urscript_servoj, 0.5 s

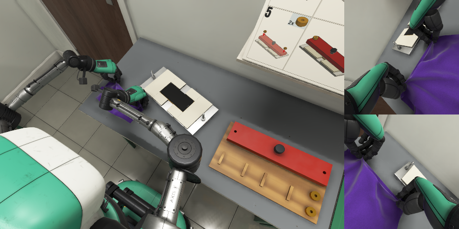R joints 95 -8 -91 80 44 -89 89, 510 180 19, 0 -4 -100, 100 -2 0, 0, tips 16 37 124, 25 47 125, 4 46 125, -13 47 122, -27 49 109. L joints 43 71 -27 99 88 -60 -27, 554 349 23, 4 3 -100, -76 65 -1, 0, tips 17 -43 122, 22 -56 126, 4 -52 124, -12 -49 122, -27 -51 109. Torso joints 151. Base. Camera 250 -245 783, 33 31 -89, 52 -85 -10
servoj([1.6574, -0.1355, -1.5961, 1.3892, 0.7625, -1.5608, 1.5495]) # right
rq_move(255) # right
set_thumb([0.016, 0.037, 0.124]) # right
set_index([0.025, 0.047, 0.125]) # right
set_middle([0.004, 0.046, 0.125]) # right
set_ring([-0.013, 0.047, 0.122]) # right
set_little([-0.027, 0.049, 0.109]) # right
servoj([0.7524, 1.2411, -0.4749, 1.7300, 1.5345, -1.0470, -0.4770]) # left
rq_move(255) # left
set_thumb([0.017, -0.043, 0.122]) # left
set_index([0.022, -0.056, 0.126]) # left
set_middle([0.004, -0.052, 0.124]) # left
set_ring([-0.012, -0.049, 0.122]) # left
set_little([-0.027, -0.051, 0.109]) # left
set_torso([0.151])
set_base([0.000, 0.000, 0.0000])

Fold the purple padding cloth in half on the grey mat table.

servoj([1.6512, -0.1325, -1.6009, 1.3903, 0.7571, -1.5564, 1.5503]) # right
set_thumb([0.018, 0.057, 0.116]) # right
set_index([0.020, 0.037, 0.120]) # right
set_middle([0.005, 0.041, 0.122]) # right
set_ring([-0.013, 0.048, 0.122]) # right
servoj([0.7455, 1.2396, -0.4768, 1.7257, 1.5310, -1.0384, -0.4816]) # left
set_thumb([0.017, -0.058, 0.116]) # left
set_index([0.020, -0.044, 0.121]) # left
set_middle([0.004, -0.048, 0.122]) # left
set_base([0.000, 0.000, -0.0001])
